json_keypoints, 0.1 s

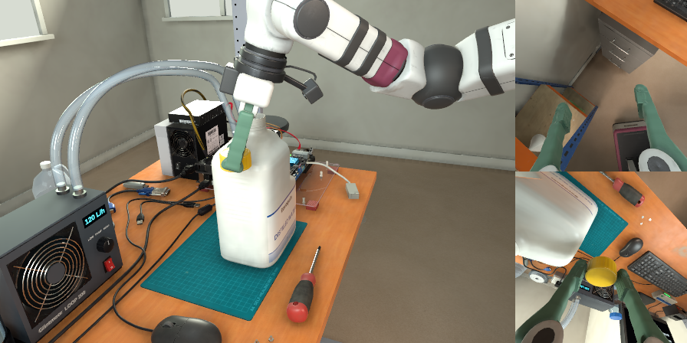R 496 -524 255, 28 -14 -95, 43 90 -1, 46. L 581 210 239, 43 0 -90, 10 -99 5, 100. Camera 652 -16 470, -32 -85 -42, -93 37 -5
{"right": {"points": [461.5, -507.6, 369.2, 481.4, -554.3, 255.5, 509.7, -494.4, 255.1]}, "left": {"points": [528.7, 209.9, 346.6, 586.7, 150.3, 241.4, 575.1, 269.5, 235.7]}}

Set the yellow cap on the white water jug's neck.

{"right": {"points": [439.5, -541.3, 408.4, 471.3, -575.2, 294.5, 481.4, -522.2, 294.4]}, "left": {"points": [528.6, 209.7, 346.7, 586.6, 150.1, 241.5, 575.0, 269.4, 235.9]}}
